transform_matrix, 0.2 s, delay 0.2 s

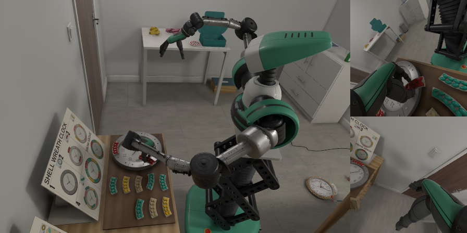R 442 -309 410, 0 0 -100, 100 0 0, 96, tips 15 -12 123, 21 106 124, 4 106 125, -13 107 122, -28 104 102. L 488 145 83, -2 0 -100, 36 93 -1, 11, tips 15 -27 125, 15 -64 126, 7 -44 67, -10 -41 60, -21 -41 54. Base. Camera 369 909 955, 1 -79 -62, -99 -9 10
right matrix: 0.000 1.000 -0.003 0.442 1.000 0.000 -0.001 -0.309 -0.001 -0.003 -1.000 0.410; gripper: 0.096; thumb: 0.015 -0.012 0.123; index: 0.021 0.106 0.124; middle: 0.004 0.106 0.125; ring: -0.013 0.107 0.122; little: -0.028 0.104 0.102
left matrix: -0.931 0.364 -0.015 0.488 0.364 0.931 -0.003 0.145 0.013 -0.008 -1.000 0.083; gripper: 0.011; thumb: 0.015 -0.027 0.125; index: 0.015 -0.064 0.126; middle: 0.007 -0.044 0.067; ring: -0.010 -0.041 0.060; little: -0.021 -0.041 0.054
base: 0.000 0.000 0.000

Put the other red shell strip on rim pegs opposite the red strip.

right matrix: 0.000 1.000 -0.003 0.442 1.000 0.000 0.000 -0.309 0.000 -0.003 -1.000 0.410
left matrix: -0.577 0.817 -0.016 0.462 0.817 0.577 0.005 0.071 0.013 -0.010 -1.000 0.083; gripper: 0.000; thumb: 0.015 -0.035 0.123; index: 0.016 -0.058 0.124; ring: -0.010 -0.041 0.059
